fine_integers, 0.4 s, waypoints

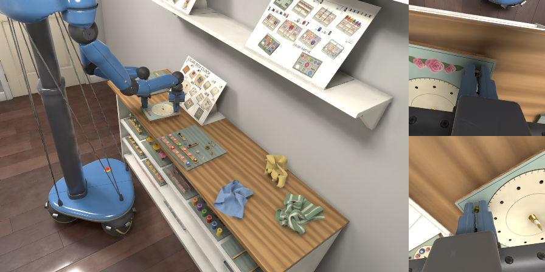R 541 -16 847, 0 0 -100, -99 17 0, 8. L 359 67 847, 0 0 -100, -23 97 0, 8. Base. Camera 120 -1501 1862, 31 73 -61, 94 -32 10
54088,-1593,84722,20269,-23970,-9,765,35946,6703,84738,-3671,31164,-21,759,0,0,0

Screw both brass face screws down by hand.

54078,-1625,84656,14428,-27911,32,2265,35912,6711,84574,3422,31216,-30,2258,-4,-9,-5
